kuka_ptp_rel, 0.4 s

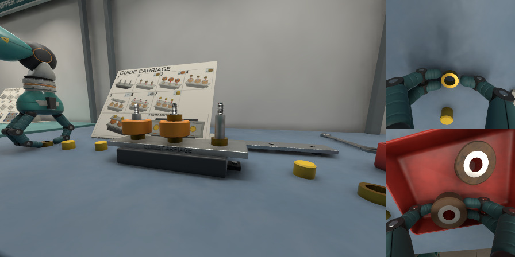R joints 98 98 -65 130 -79 84 -29, 398 -299 26, 1 0 -100, -7 -100 0, 50, tips 0 -37 135, 12 29 129, -12 31 130. L joints 96 110 -80 98 -75 78 11, 430 521 0, -4 0 -100, 100 2 -4, 31, tips 0 25 130, 12 -23 130, -12 -23 130. Torso joints 371. Base. Camera 182 25 103, 95 27 -14, 27 -96 0

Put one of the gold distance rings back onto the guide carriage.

R: PTP_REL {A1 -1.39, A2 -0.33, A3 -0.67, A4 0.25, A5 -1.61, A6 -1.40, A7 0.24}
R: GRIP(35.0)
L: PTP_REL {A1 0.00, A2 0.04, A3 0.00, A4 0.05, A5 0.00, A6 -0.01, A7 0.01}
L: GRIP(20.1)
L: SET_thumb({thumb_x 0.0, thumb_y -4.4, thumb_z -0.3})
L: SET_index({index_x 0.0, index_y 6.4, index_z 0.0})
L: SET_middle({middle_x 0.0, middle_y 5.7, middle_z 0.0})
